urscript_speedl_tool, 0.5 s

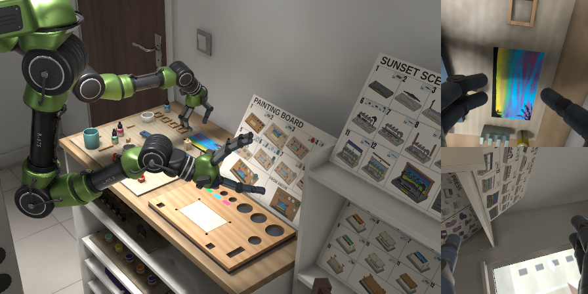R 88 756 1193, 96 -24 -11, -24 -97 2, 126, tips 0 -75 146, 12 74 147, -12 74 147. L -75 1059 1945, -1 100 -1, 76 1 66, 59, tips 0 38 137, 12 -38 138, -12 -38 138. Base. Camera 1952, 1 51 86, 100 -1 0

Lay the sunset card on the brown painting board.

speedl(in_tool([0.000, 0.000, 0.000, 0.00, 0.00, 0.00]), a=5) # right
rq_move(0) # right
set_thumb([0.000, 0.000, 0.000]) # right
set_index([0.000, 0.000, 0.000]) # right
set_middle([0.000, 0.000, 0.000]) # right
speedl(in_tool([0.000, 0.000, 0.002, -0.01, 0.01, 0.02]), a=5) # left
rq_move(135) # left
set_thumb([0.000, 0.000, 0.000]) # left
set_index([0.000, 0.000, 0.000]) # left
set_middle([0.000, 0.000, 0.000]) # left
set_base([0.000, 0.000, 0.000])
